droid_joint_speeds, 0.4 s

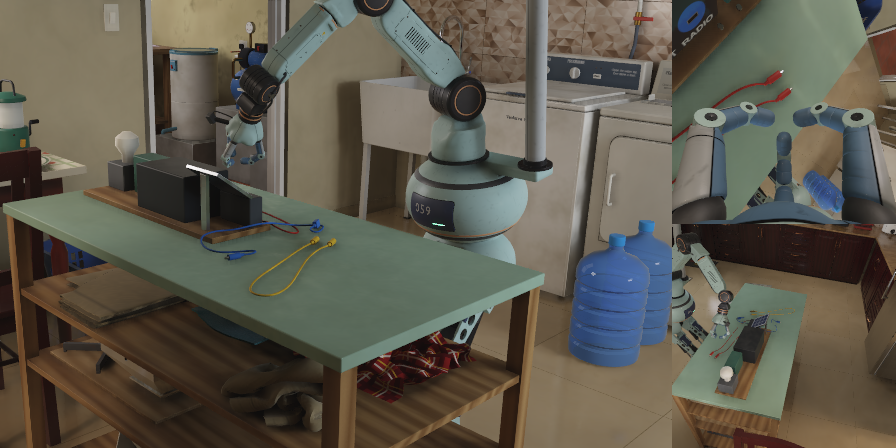R joints 24 33 94 140 -46 -12, 445 -344 105, -11 -52 -85, -94 -23 26, 24, tips 0 -20 133, 17 10 133, -17 10 132. Torso joints 255. Base. Camera 1756 1331 565, -68 -67 -28, -71 70 3

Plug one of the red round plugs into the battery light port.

[0.00, 0.00, 0.00, 0.00, 0.00, 0.00, 0.83, 0.000, 0.000, 0.000, 0.000, 0.000, 0.000, 0.000, 0.000, 0.000, 0.000, 0.022, -0.064, 0.065]
